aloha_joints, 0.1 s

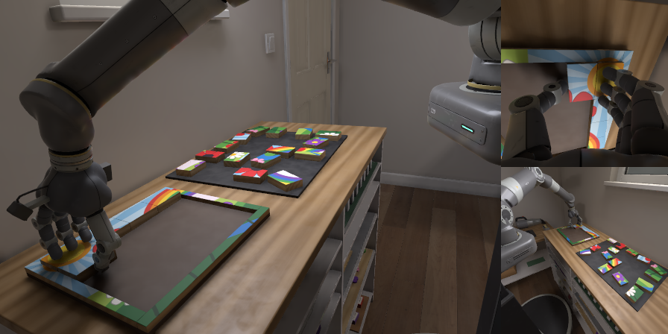R joints -27 67 -29 60 9 56 14, 810 128 47, 20 -10 -97, 87 -44 22, 60, tips 0 -43 176, 30 40 178, 0 40 178, -30 40 178. Torso joints 843. Base. Camera 448 625 385, 10 -93 -36, -99 -7 -8
[-0.469, 1.171, -0.505, 1.053, 0.156, 0.978, 0.241, 0.39, 0.000, -0.043, 0.176, 0.030, 0.040, 0.178, 0.000, 0.040, 0.178, -0.030, 0.040, 0.178, 0.843, 0.000, 0.000, 0.000]

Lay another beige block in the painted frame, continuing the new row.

[-0.471, 1.165, -0.507, 1.055, 0.153, 0.982, 0.240, 0.48, 0.000, -0.050, 0.176, 0.030, 0.048, 0.178, 0.000, 0.047, 0.178, -0.030, 0.048, 0.178, 0.843, 0.000, 0.000, 0.000]
